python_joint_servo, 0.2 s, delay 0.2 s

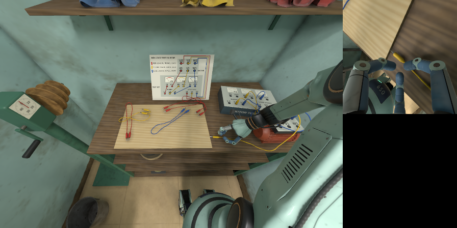R joints 32 23 123 43 55 28, 336 -78 936, 4 56 -83, -6 -83 -56, 19, tips 0 -17 132, 15 9 133, -15 9 133. Torso joints 279. Base. Camera 47 209 1521, 60 -1 -80, -1 -100 0
arm.servo_j([0.563, 0.402, 2.140, 0.743, 0.955, 0.490])
arm.gripper.move(0.019)
arm.move_thumb(0.000, -0.017, 0.132)
arm.move_index(0.015, 0.009, 0.133)
arm.move_middle(-0.015, 0.009, 0.133)
torso.move(0.279)
base.move(0.000, 0.000, 0.000)

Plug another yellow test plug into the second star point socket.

arm.servo_j([0.541, 0.408, 2.154, 0.765, 0.932, 0.485])
